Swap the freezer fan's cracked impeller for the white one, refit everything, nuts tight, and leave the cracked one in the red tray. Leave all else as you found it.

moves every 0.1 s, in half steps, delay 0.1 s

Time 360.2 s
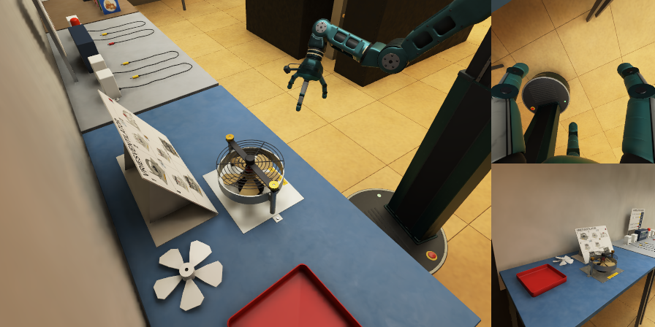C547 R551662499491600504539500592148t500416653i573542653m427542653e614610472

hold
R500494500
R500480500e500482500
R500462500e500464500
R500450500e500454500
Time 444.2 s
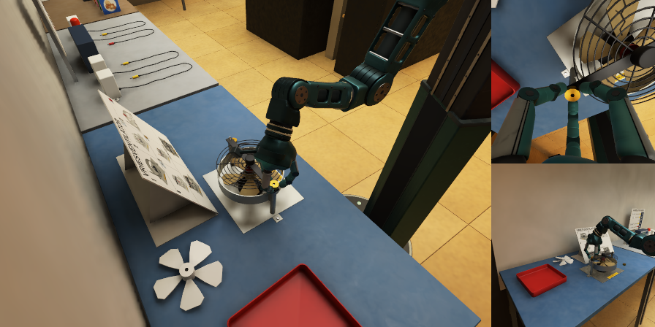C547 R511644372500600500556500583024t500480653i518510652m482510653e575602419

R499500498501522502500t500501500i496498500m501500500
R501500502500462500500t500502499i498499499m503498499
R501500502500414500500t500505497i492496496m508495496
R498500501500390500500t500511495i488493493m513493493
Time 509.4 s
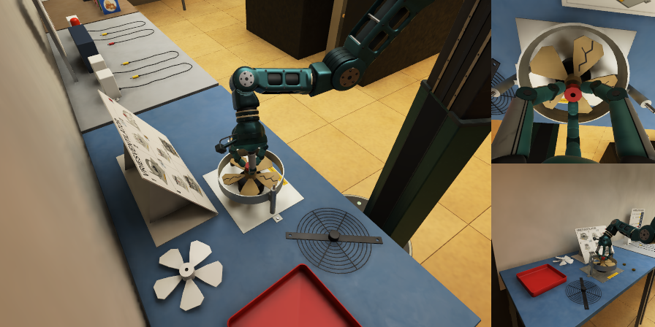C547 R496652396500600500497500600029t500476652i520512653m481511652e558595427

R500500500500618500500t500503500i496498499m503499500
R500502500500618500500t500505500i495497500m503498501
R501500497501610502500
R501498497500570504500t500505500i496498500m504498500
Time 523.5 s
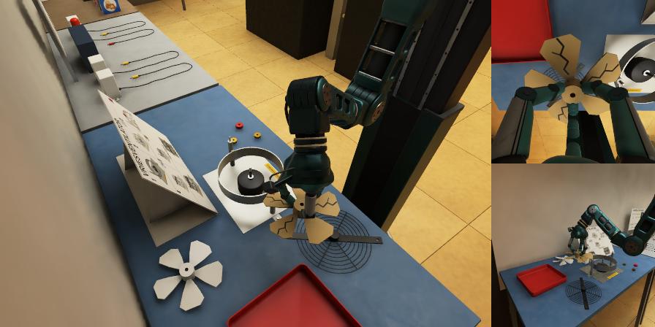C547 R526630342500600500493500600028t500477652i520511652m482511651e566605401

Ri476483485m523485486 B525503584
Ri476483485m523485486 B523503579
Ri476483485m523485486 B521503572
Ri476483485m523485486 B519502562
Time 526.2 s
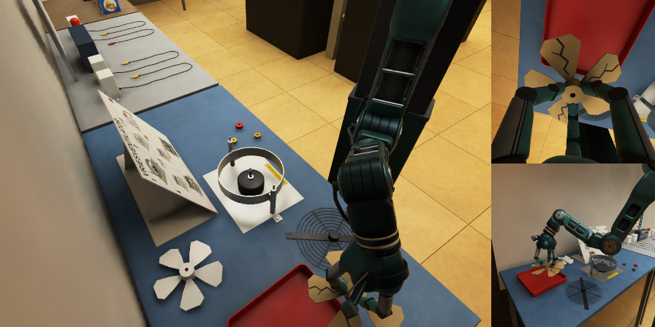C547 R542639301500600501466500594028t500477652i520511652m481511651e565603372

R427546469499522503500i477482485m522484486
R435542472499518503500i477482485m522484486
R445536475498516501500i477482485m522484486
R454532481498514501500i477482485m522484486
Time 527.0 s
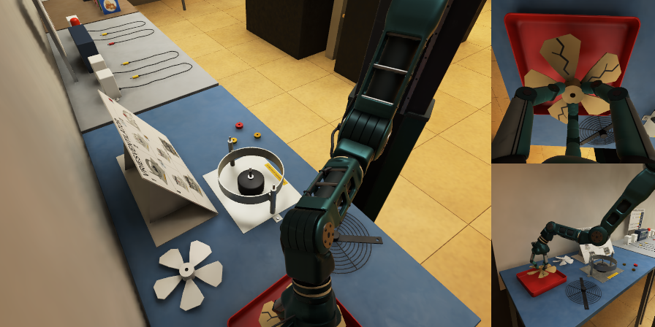C547 R520655291501600501488500599028t500477652i520511652m481511651e554597363

Ri477482485m522484486
Ri477482485m522484486
Ri477482485m522484486
R500502500i478481485m522484486
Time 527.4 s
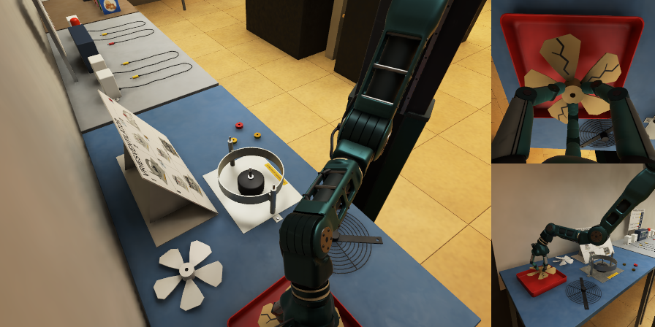C547 R520657291500600500489500599028t500477652i520511652m481511651e554596363

R501520497i478481485m522484486
R502538495499502503500i478481485m522484486
R503548497i478481485m522484486
R500546500500500500500i478481485m522484486
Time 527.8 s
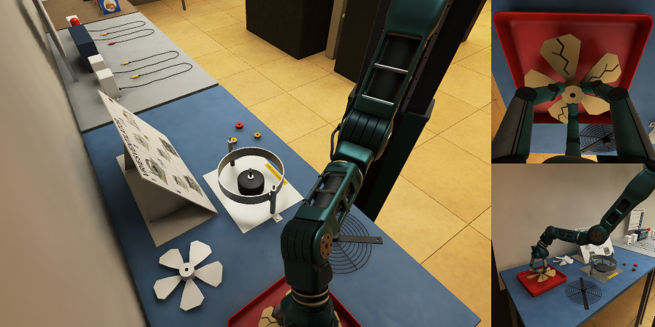C547 R520662290499600500489500599028t500477652i520511652m481511651e554596362

R498536501i478481485m521484486
R498526501t500517493i482486490m517488491
R500514500t500506498i494495498m506496498
Rt500499500i501500500m499500500
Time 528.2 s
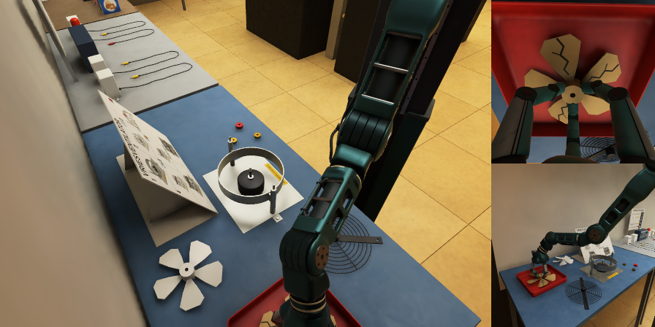C547 R520669290500600500489500599028t500477652i520512652m481511652e553595361

Rt500499500
Rt500498499i501501499m499501499
Rt500498499i501501499m498501499
Rt500495500i505503500m495503500
Rt500492501i507504501m492504501
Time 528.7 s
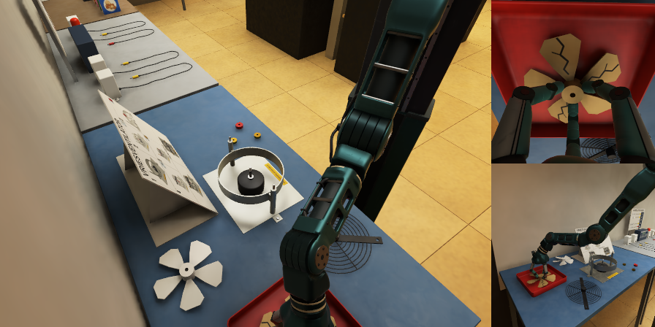C547 R520669290500600500489500599034t500474652i522513652m479512651e553595361

Rt500494501
hold
hold
hold
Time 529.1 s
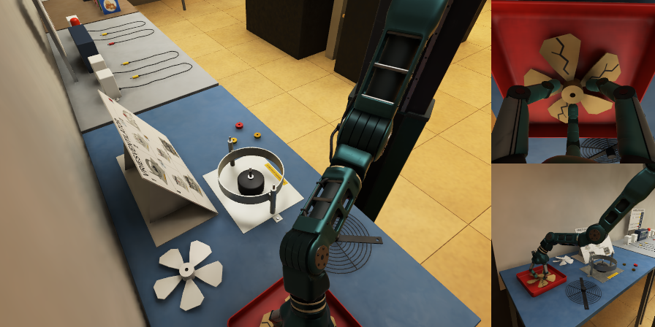C547 R520669290500600500489500599049t500467653i529516653m472516652e553595361

R500488500
R500474500
R500462500
R498456501
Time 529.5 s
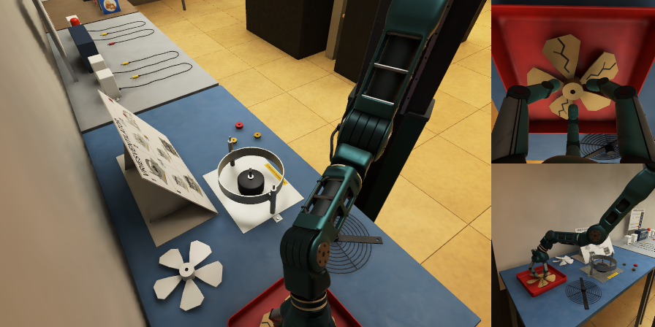C547 R520666290500600500489500599049t500467653i529517653m472516652e554596361

R491448509497502503500
R477444522494506507500
R458446539489510514500
R441450553484512518500
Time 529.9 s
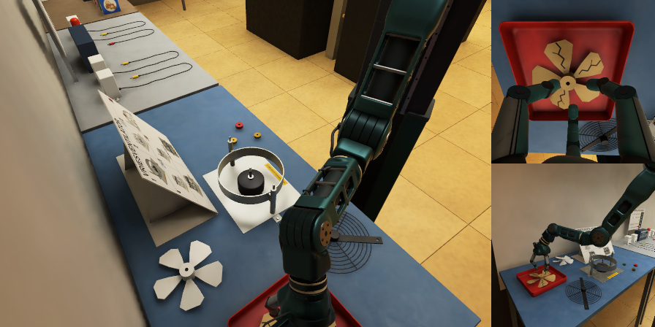C547 R517655292496600497492503600049t500467653i529517653m472516652e555598365

R432452564481514522500
R429454565481516522500
R428454564481516522500
R429454561481516522500
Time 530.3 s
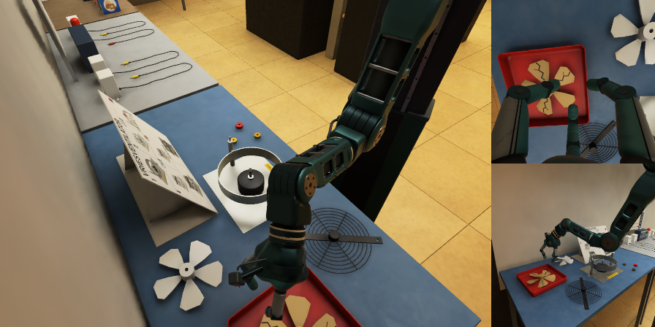C547 R502645305481597484501516599049t500467653i529517653m472516652e558603377

R429454561480516524500
R430454563482516523500
R430454563481516522500
R431454562481516522500
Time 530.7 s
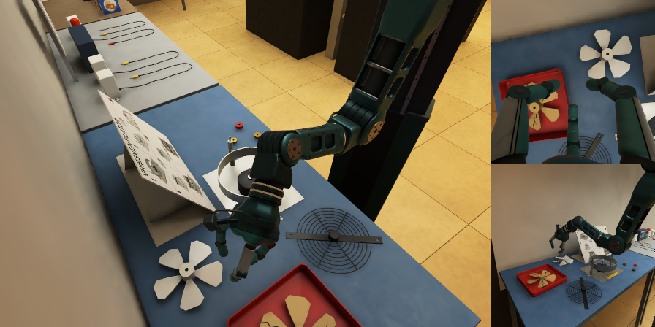C547 R487635317463589474508530595049t500467653i529517653m472516652e560606386

R434458558481516522500
R441460553483514521500
R448466545486512517500
R454472539489510514500
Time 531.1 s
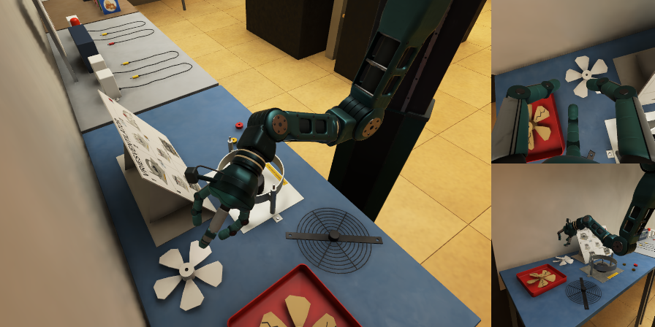C547 R473626328448579468512544589049t500467653i529517653m472516652e562607391

R460484529491508513500
R464496518493506510500
R475508507
R484512498499502503500
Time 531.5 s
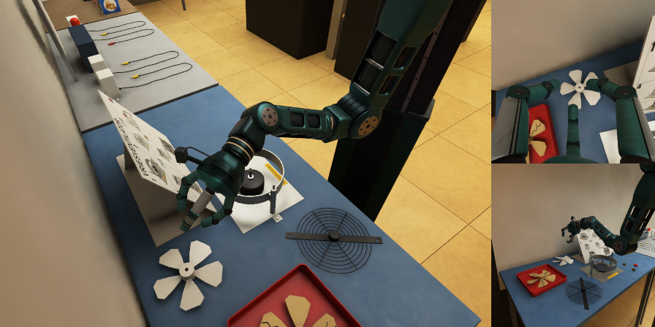C547 R465623334441573466513551585049t500467653i529517653m472516652e561607393

R494510496
hold
hold
hold
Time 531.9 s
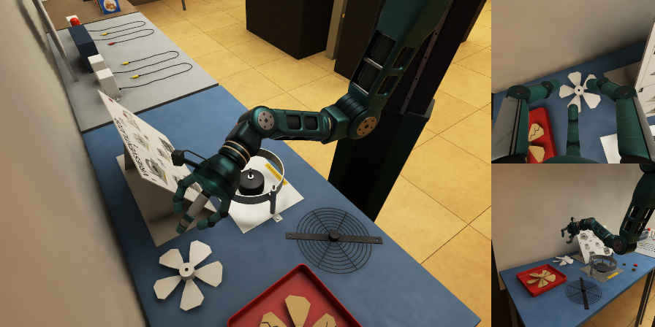C547 R464625333440573466513551585049t500467653i529517653m472516652e560607392

hold
R500508500e500508500
R500524500e500524500
R500540500e500538500
R500552500e501544502
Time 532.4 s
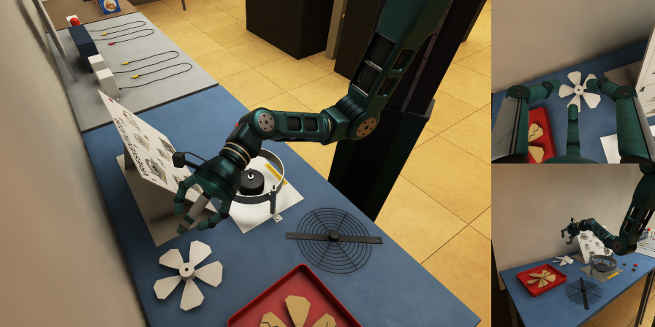C547 R464627333440573466513551585049t500467653i529517653m472516652e560609392

R500554500e501544502
R500548500e500544500
R500542500e500544500
R500542500e500544500
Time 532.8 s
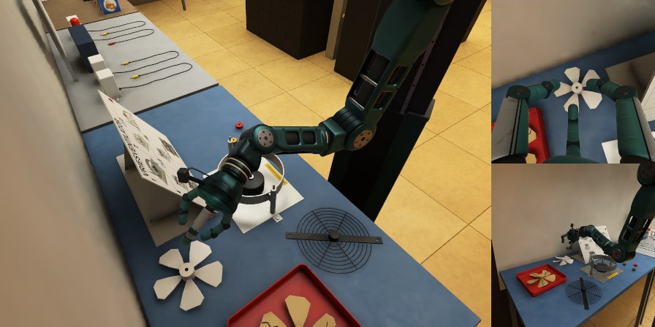C547 R464638333440573466513551585049t500467653i529517653m472516652e560618393

R500544500e500544500
R500542500e500544500
R500536500e497542499
R500526500e497538499
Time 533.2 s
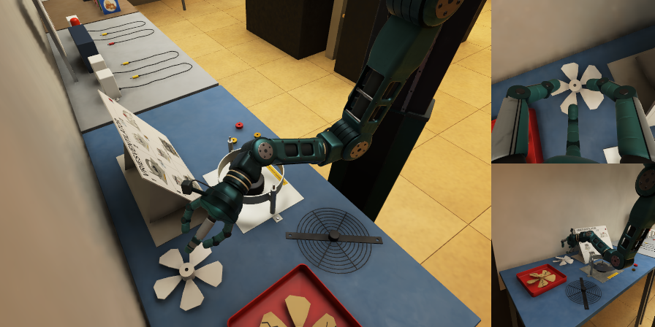C547 R464647333440573466513551585049t500467653i529517653m472516652e560627393

hold
hold
hold
hold
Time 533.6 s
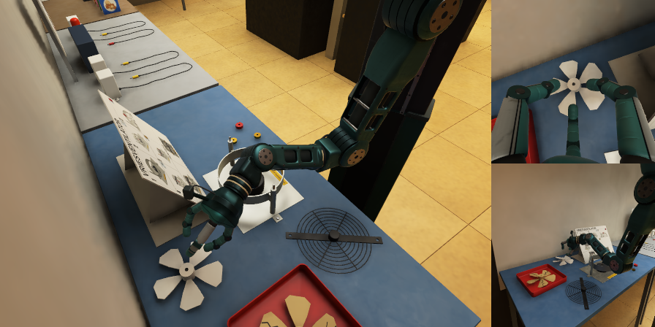C547 R464650333440573466513551585049t500467653i529517653m472516652e560632392

hold
R497504497504500494500
R493508494507500486500
R490510492509500481500
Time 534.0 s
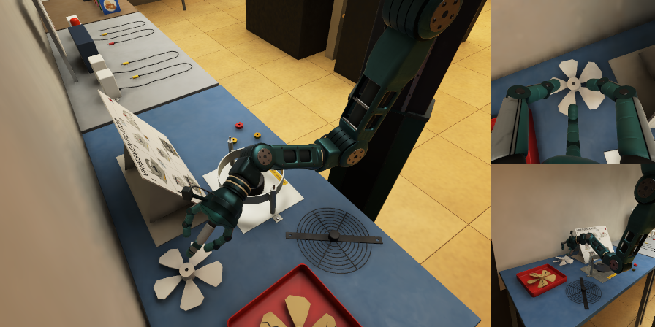C547 R464650333442575467514549586049t500467653i529517653m472516652e559632392

R487514491512500477500
R486516489516498473500
R483518488519498469500
R483518488518500468500
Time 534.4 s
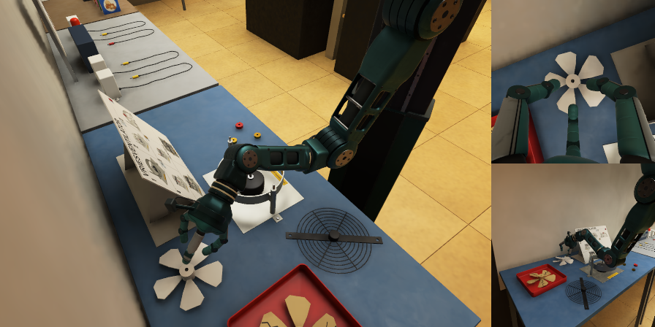C547 R461654331456586474521537590049t500467653i529517653m472516652e550628388

R483520486518500468500
R483518486518500468500
R483518486518500468500
R483518488517500470500
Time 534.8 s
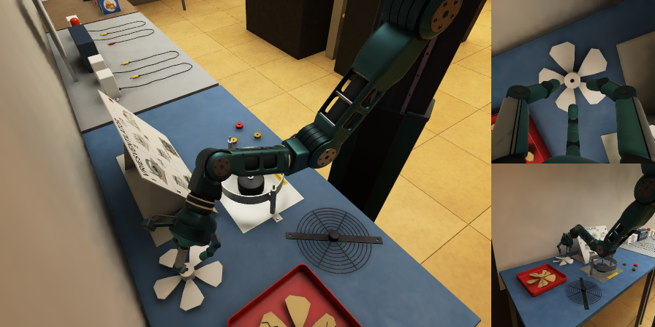C547 R458658329478597487528519594049t500467653i529517653m472516652e537620381

R484518490516498473500
R487520491513498476500
R490524492511500480500t500501500i499499500
R496532495506500489500t500506499i492495498m507496498
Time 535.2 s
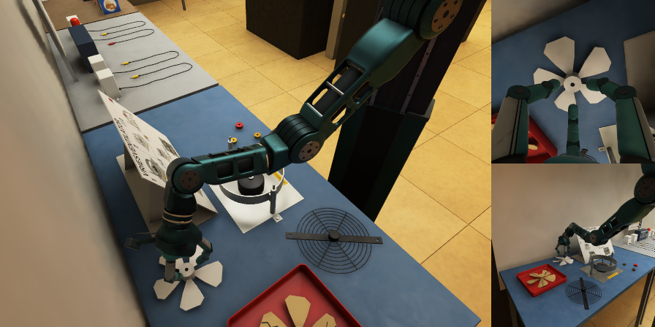C547 R456662327497600498529503596049t500467653i529517653m472516652e524608374

R499536498502500495500t500502500i498499500m502499500
R500534500t500505500i496498500m504498500
R500524500t500504501i497498501m502499501
R500512500t500505500m503498500
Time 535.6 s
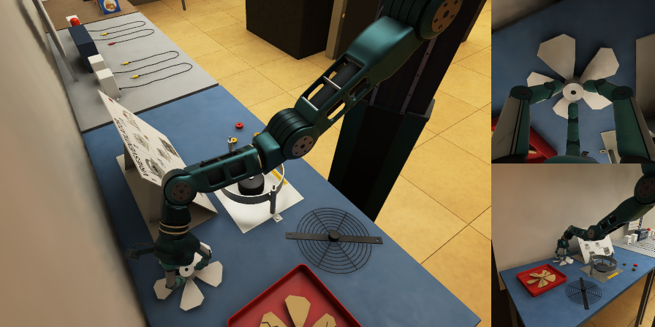C547 R456669326501600500530500596040t500472652i525514652m475514652e519602372

Rt500505500i496497500m504498500
R500502500t500506500i495497500m504498500
Rt500501500i499500500
Rt500502499i497498499
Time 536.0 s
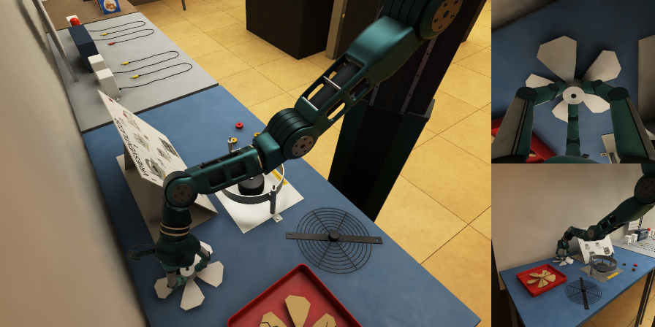C547 R456670326501600500530500596032t500477653i521512653m478512653e519602372

Rt500510496i487493494m511493495
Rt500518492i478487488m520488489
R500500500t500516493i480489489m519489490
R500496500
R500484500e500486500
R500468500e500468500
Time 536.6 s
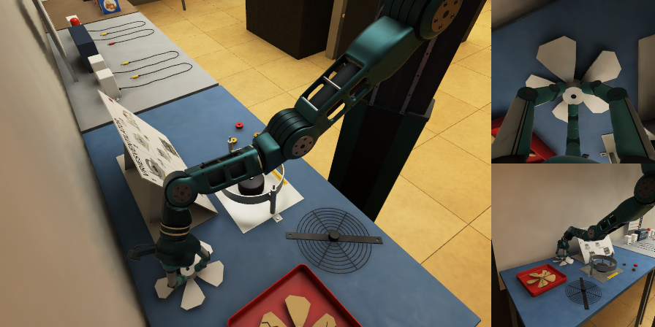C547 R456670326501600500530500596028t500479652i519511652m480512652e519602372

R500452500e502456499
R500442500t500515493i480489489m520489489e503456501
R500444500t500517491i478487487m522487487e502458499
R500454500t500518491i477487486m523486486e502458499
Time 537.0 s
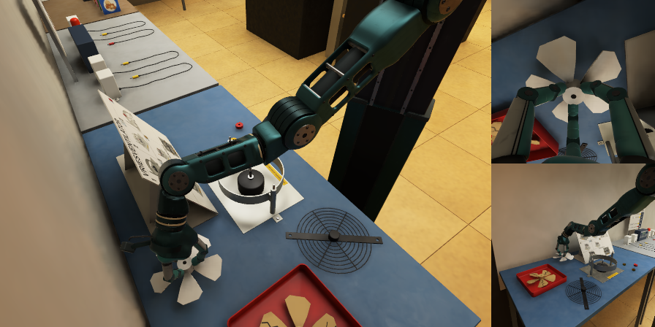C547 R455660326500600500530500596028t500479652i519511652m480512652e519595372

R500460500t500519490i475486485m525486485e500458500
R500460500t500520490i474486484m526485484e500458500
R500458500e502458499
R503458501e502458499
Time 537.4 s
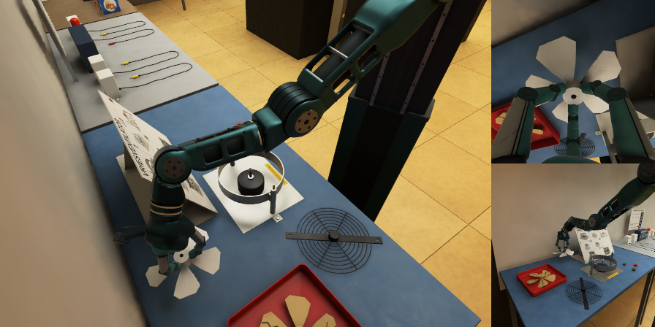C547 R455651326501600500530500596028t500479652i519511652m480512652e519586372

R500464500e499454498
R500480500e499464498
Re499482498
hold
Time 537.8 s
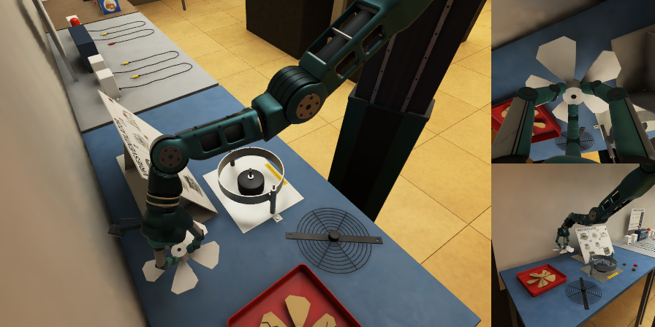C547 R456645327501600500530500596027t500479652i519511652m480512652e519577372

R500498500
hold
hold
R503488501
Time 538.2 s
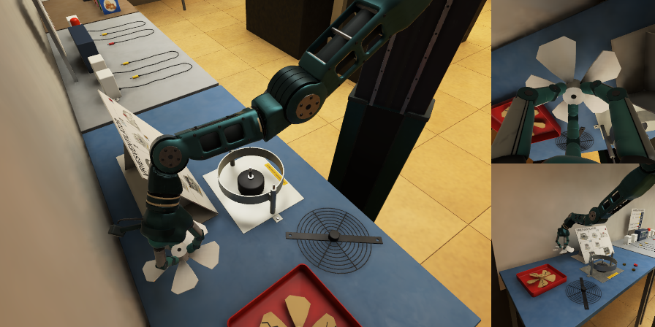C547 R456645326501600500530500596027t500479652i519511652m480512652e519577372

R509474505
R524468513
R545474528503500501500
R568476539
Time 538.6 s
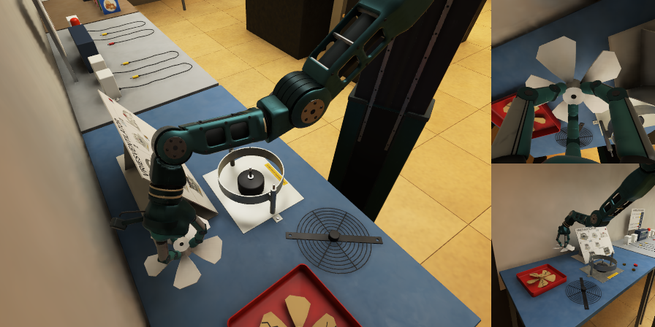C547 R459641328500600500530500596027t500479652i519511652m480512652e522581373

R582476546
R589476550i474487484
R589478552i474487484
R583478548i474487485
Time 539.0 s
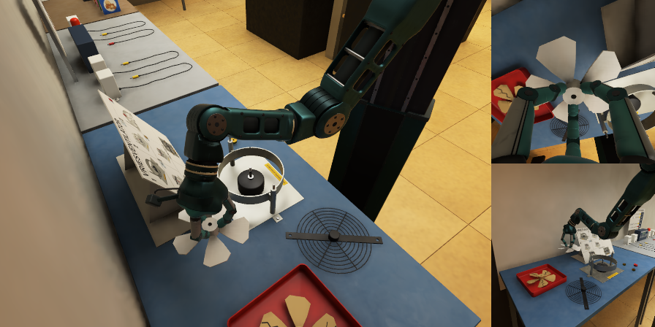C547 R475636338499600500530500596027t500479652i519511652m480512652e536595380

R574480543i474487485
R563484537i474487485
R554486532i474487485
R545488526i474487485
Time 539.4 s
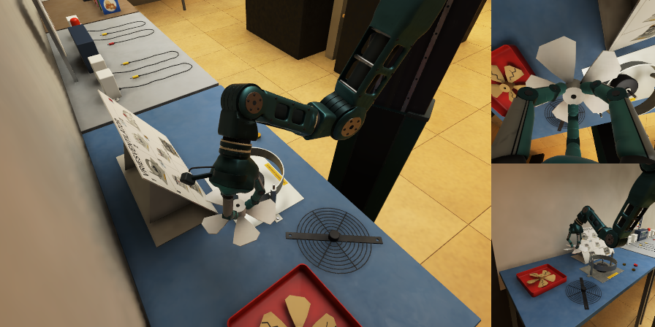C547 R490632347499600500530500595027t500479652i519511652m480512652e549603387

R535490519i474487485
R523494512i474487485
R510498507i474487485
Ri474487485
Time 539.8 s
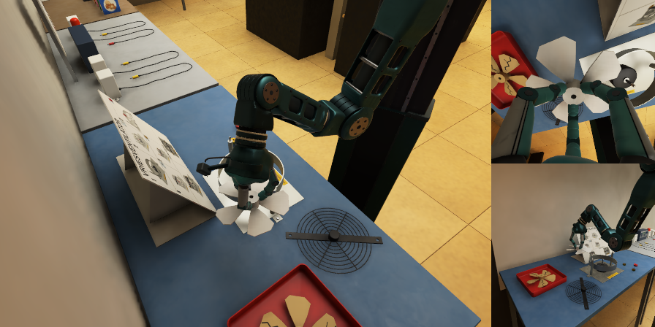C547 R496630350500600500530500596027t500479652i519511652m480512652e554605390

Ri474487485
Ri474487485
Ri474487485 B496500500
Ri474487485 B485500501
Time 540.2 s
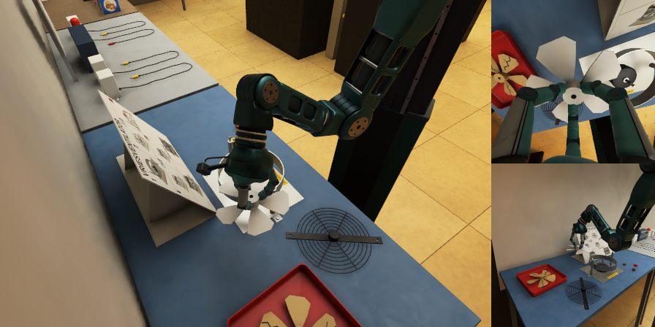C547 R496630351500600501530499596027t500479652i519511652m480512652e554605390

Ri474487485 B470500502
R505496506i474488485 B456500503
Ri474488485 B445500503
Ri474488485 B439500503
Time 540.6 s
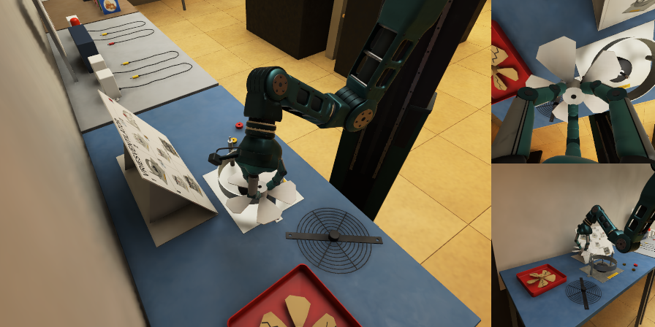C547 R503631361500600501529499596027t500479652i519511652m480512652e560605398

Ri474488485 B437500503
Ri474488485 B440500504
Ri474488485 B446500503
Ri474488485 B456500503
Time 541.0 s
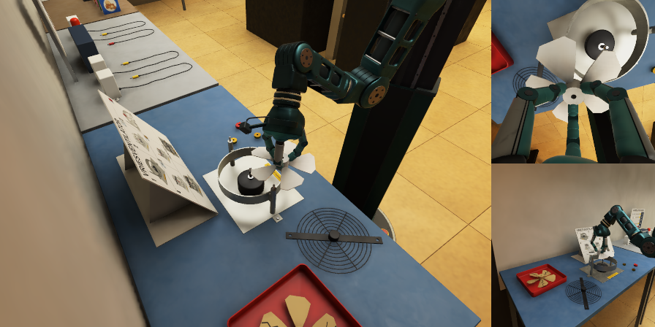C547 R518630383500600500528500596027t500479652i519511652m480512652e573605420

Rt500519490i474488484m526485483 B470500502
Ri474488484 B485500501
Ri474488485
Ri474488485
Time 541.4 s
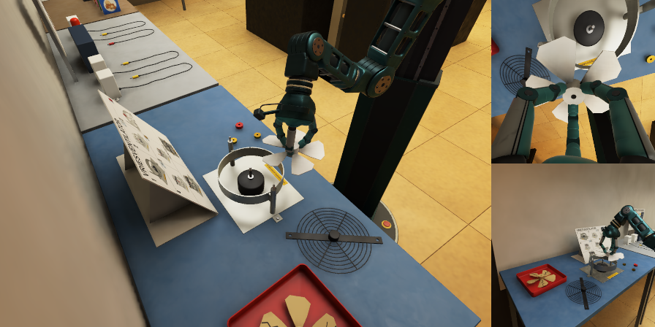C547 R524630392500600500528500596027t500479652i519511652m480512652e581605431

Ri474488485
Ri474488485
Ri474488485
Ri474488485
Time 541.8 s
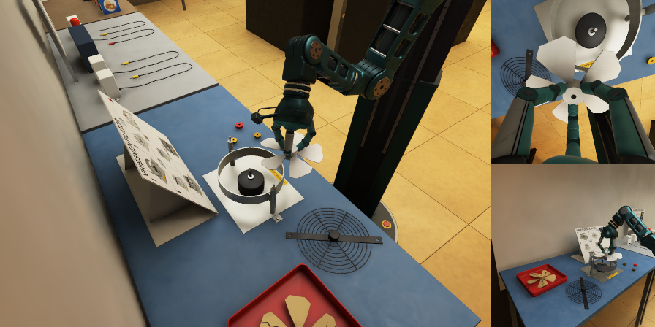C547 R523630391500600501528499596027t500479652i519511652m480512652e580605431

Ri474488485
Ri474488485
Ri474488485
Ri474489485
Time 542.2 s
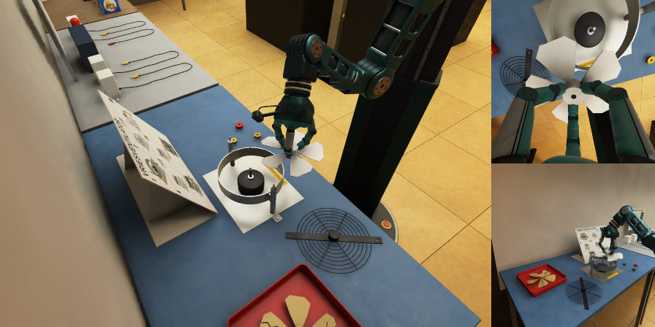C547 R523630391500600501528499596027t500479652i519511652m480512652e580605431

R493498503i474489485
R475498507500504500500i474489485
R452498511500506500500i473489485
R431500512500508500500i473489485
